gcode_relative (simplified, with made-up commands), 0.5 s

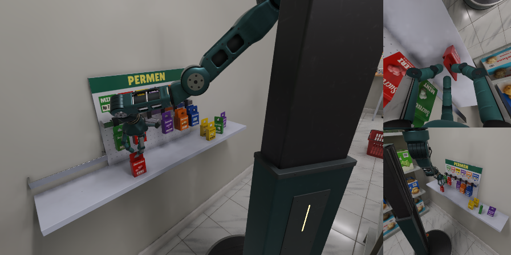R 255 476 122, 16 8 -98, -85 52 -9, 21, tips 0 -18 152, 16 10 152, -17 10 152. Base. Camera -480 385 508, 90 -19 -38, -22 -98 -3

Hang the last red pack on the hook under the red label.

G91 G1 X0.1 Y-0.2 Z-5.5 A0.0 B0.0 C0.0 S5.3
M100 (thumb) 0.0 7.7 0.0
M100 (index) -5.8 -4.0 0.2
M100 (middle) 5.1 -3.0 0.2
